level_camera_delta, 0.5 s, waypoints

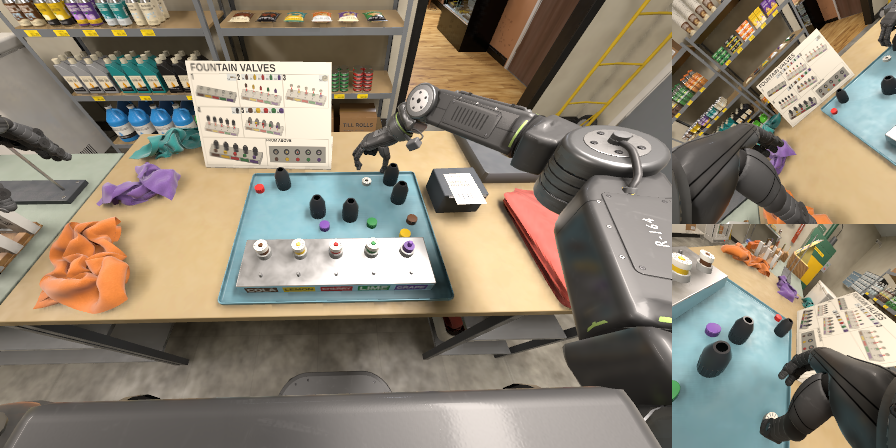R 94 419 507, 0 100 -1, -95 0 31, 50, tips 13 8 104, 20 70 105, 6 70 105, -9 34 55, -18 33 50. L -409 220 245, 0 100 0, 3 0 -100, 81, tips 13 10 103, 18 -89 104, 3 -89 105, -11 -90 102, -24 -88 86. Base. Head -1 53. Camera 527, 0 80 60, 100 0 0

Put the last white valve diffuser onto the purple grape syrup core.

R503518549501503499499i500499500m500500500r500501500l500500500 L500500500500500500500 B500500500
